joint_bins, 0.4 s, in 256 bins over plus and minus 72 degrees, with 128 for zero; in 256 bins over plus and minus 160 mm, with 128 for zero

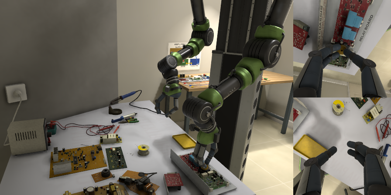R joints 3 -36 112 33 -70 54, 283 -190 135, 39 -13 -91, 23 -95 23, 25, tips 0 -22 145, 12 21 146, -12 21 147. L joints -19 15 53 1 -107 1, 424 100 59, 0 -1 -100, -95 30 0, 7, tips 0 12 144, 12 -12 146, -12 -13 146. Torso joints 809. Base. Camera 1122 371 543, -74 -59 -31, -63 78 2

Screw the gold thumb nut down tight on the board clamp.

128 128 128 128 128 128 51 128 128 128 128 128 128 128 128 128 136 125 132 156 134 170 38 128 144 134 128 115 132 128 116 132 128 128 128 128
